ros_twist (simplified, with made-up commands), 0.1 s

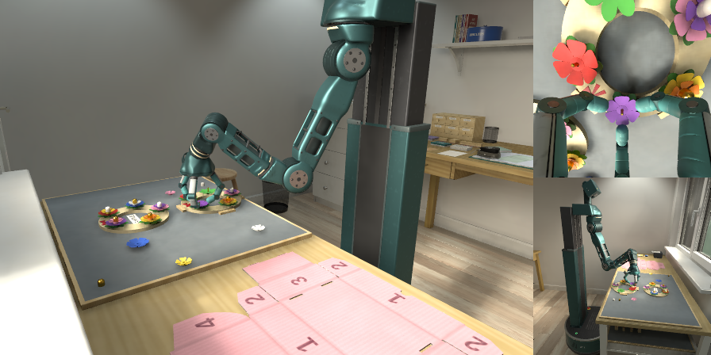R 431 -218 32, 0 0 -100, -31 95 0, 42, tips 0 -29 136, 25 15 136, -25 15 136. Base. Camera 892 741 416, -57 -77 -28, -81 59 0

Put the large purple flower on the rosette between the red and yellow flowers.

twist: {linear: {x: 0.000, y: 0.000, z: 0.000}, angular: {x: 0.00, y: 0.00, z: 0.00}}
gripper: {position: 0.040}
thumb: {thumb_x: 0.000, thumb_y: -0.014, thumb_z: 0.008}
index: {index_x: 0.000, index_y: 0.000, index_z: 0.000}
middle: {middle_x: 0.000, middle_y: 0.000, middle_z: 0.000}
cmd_vel: {linear: {x: 0.000, y: 0.000}, angular: {z: 0.00}}
